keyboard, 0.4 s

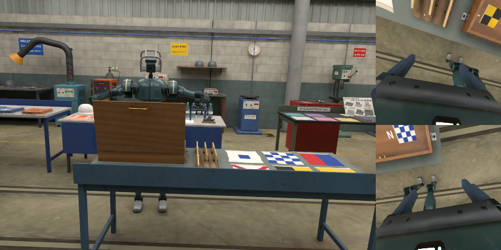R -618 433 2337, -1 100 1, -100 -1 -6, 110. L 96 429 2343, 0 100 -1, -100 0 -5, 110. Base. Camera 663, 1 20 98, 100 -3 0

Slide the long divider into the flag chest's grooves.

B 12 1 -0.2
